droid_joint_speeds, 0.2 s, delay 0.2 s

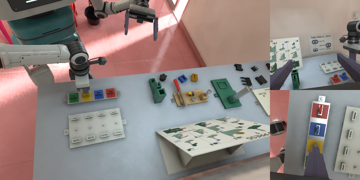R joints 99 12 -109 94 -82 73 15, 427 -6 850, 0 1 -100, 90 -43 0, 0. L joints -16 21 49 128 -75 74 -45, 398 317 1026, 76 -64 -7, -64 -76 7, 128. Torso joints 327. Base. Camera 799 -139 1538, -31 41 -86, 61 77 15

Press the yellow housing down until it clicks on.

[-0.07, 0.01, -0.05, 0.00, -0.07, -0.06, 0.01, 1.00, 0.01, 0.01, -0.01, -0.01, -0.01, 0.00, 0.00, 0.00, 0.000, 0.000, 0.000, 0.00]
